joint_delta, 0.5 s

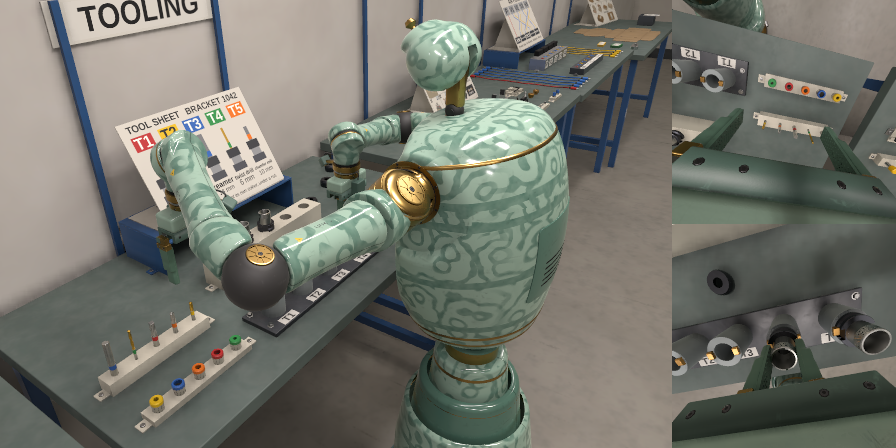R joints 85 18 -80 117 -145 126 51, 375 -26 939, 1 0 -100, 2 -100 0, 31. L joints 141 89 -112 114 150 -136 78, 369 454 1063, 0 -1 -100, 0 100 -1, 108. Torso joints 290. Base. Camera -358 976 1602, 53 -69 -48, -80 -59 -4

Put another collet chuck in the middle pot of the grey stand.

R563521531520563530445523 L429348500508426686451446 B500500500
